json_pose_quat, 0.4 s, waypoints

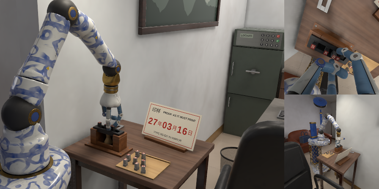R 494 -34 112, 2 5 -100, -13 -99 -5, 35, tips 0 29 102, 21 12 149, -20 12 150. Base. Camera -551 -672 608, 87 41 -28, 43 -90 3
{"arm": {"position": [0.494, -0.034, 0.112], "rotation": [0.025, -0.998, 0.063, -0.006], "gripper": 0.035, "thumb": [0.000, 0.029, 0.102], "index": [0.021, 0.012, 0.149], "middle": [-0.020, 0.012, 0.150]}, "base": [0.000, 0.000, 0.000]}

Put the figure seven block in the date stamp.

{"arm": {"position": [0.492, -0.039, 0.128], "rotation": [0.022, -0.998, 0.063, -0.012], "gripper": 0.039, "index": [0.023, 0.014, 0.148], "middle": [-0.023, 0.013, 0.148]}}
